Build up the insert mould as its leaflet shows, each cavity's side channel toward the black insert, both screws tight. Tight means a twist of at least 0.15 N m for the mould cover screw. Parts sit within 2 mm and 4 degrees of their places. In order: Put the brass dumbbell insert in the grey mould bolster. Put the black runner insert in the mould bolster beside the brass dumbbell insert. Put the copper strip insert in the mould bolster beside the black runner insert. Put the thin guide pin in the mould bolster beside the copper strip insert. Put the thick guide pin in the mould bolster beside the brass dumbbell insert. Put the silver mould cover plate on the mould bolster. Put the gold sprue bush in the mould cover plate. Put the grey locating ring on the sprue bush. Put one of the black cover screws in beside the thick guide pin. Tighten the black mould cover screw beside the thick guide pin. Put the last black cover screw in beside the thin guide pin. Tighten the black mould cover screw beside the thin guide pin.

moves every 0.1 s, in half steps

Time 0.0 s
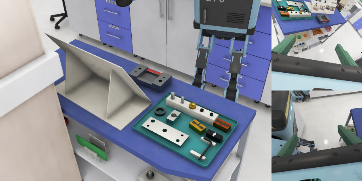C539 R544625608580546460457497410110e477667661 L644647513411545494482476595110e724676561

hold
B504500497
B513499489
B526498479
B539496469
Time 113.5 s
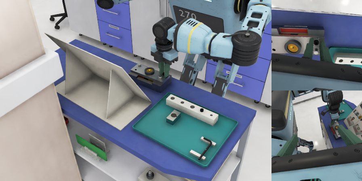C539 R499625585561546435428497430110e455667657 L524697513500600500575499434018e588644473

L500500500500378500500
L500500500500380500500e500500500
L500500500500380500500
L500500500500382500500
L500500500502382501500
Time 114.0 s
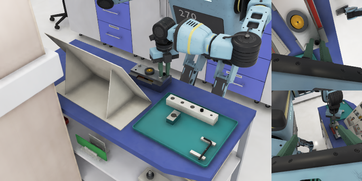C539 R499625585561546435428497430110e455667657 L524697513501600499592500539018e588645473

L500500500502380501500
L500500500500380500500e500502500
L500500500500380500500
L500500500500380500500
L502502501500380500500
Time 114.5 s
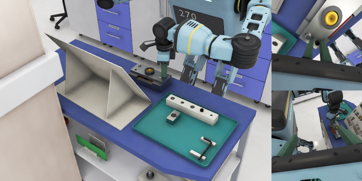C539 R499625585561546435428497430110e455667657 L524697513500600500516500599018e588647473

L500500500500382500500
L500500500502380501500e500502500
L500500500502380501500
L500500500500382500500
L500500500500380500500
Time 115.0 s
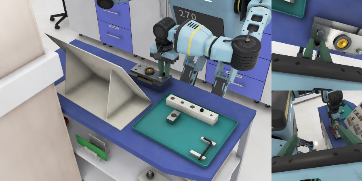C539 R499625585561546435428497430110e455667657 L524697513500600500419500559018e588649473

L499500502500380500500
L500500500500380500500
L500500500500388500482
L500500500500430500500
L500500500500474500500
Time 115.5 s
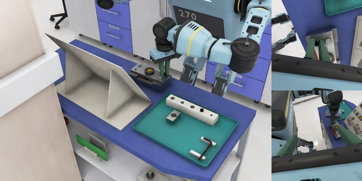C539 R499625585561546435428497430110e455667657 L524697513501600499410500456012e588652474

hold
hold
hold
L500500500500546500500
L500500500500592500500e500486497
L500500500500610500500
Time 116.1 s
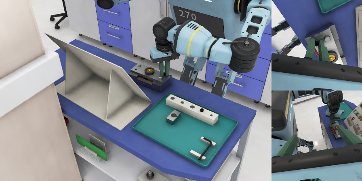C539 R499625585561546435428497430110e455667657 L524697513500600499401500486012e588651473

L500500500500610500500
L500500500500612500500
L500500500500612500500
L503500500498610499500
L503500500498612499500
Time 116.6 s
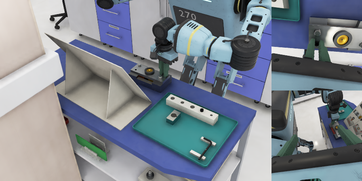C539 R499625585561546435428497430110e455667657 L523697514500600500437500578012e588649473

L503500500498612499500
L504500498498610499500
L503500497498610499500
L503500497498610499500
L503500497497612500500
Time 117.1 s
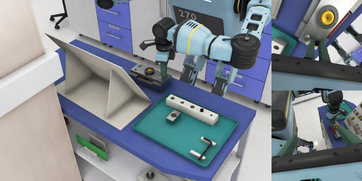C539 R499625585561546435428497430110e455667657 L523698514500600500535500594012e588647473

L504500495497612500500
L504500495498610499500e501486498
L502500494498610499500
L502500494498610499500
L502500494497610500500
